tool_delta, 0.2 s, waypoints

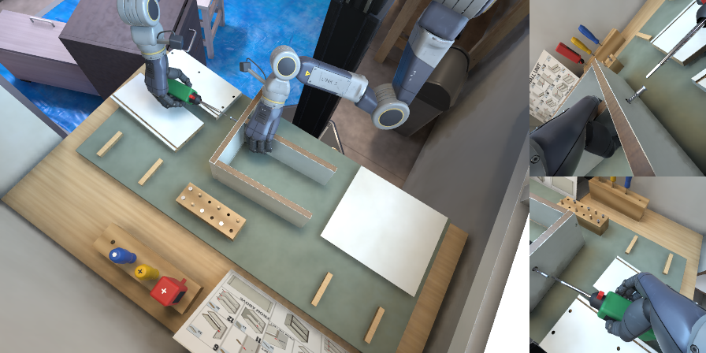R -176 726 514, 47 86 20, -42 42 -80, 36, tips 14 18 124, 22 69 125, 4 69 125, -12 69 122, -28 68 109. L 41 770 395, 15 99 -8, 56 -2 83, 10, tips 8 -34 123, 21 -59 125, 6 -58 125, -13 -57 122, -27 -57 109. Base. Camera 840, 7 93 35, 100 -7 0

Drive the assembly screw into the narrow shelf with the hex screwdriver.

R500500500500500500485t498529492i499485496m500492497r501494498l501497499 L500501502500500501490t510453471i499528486m499513494r501506498l501501500 B500500500
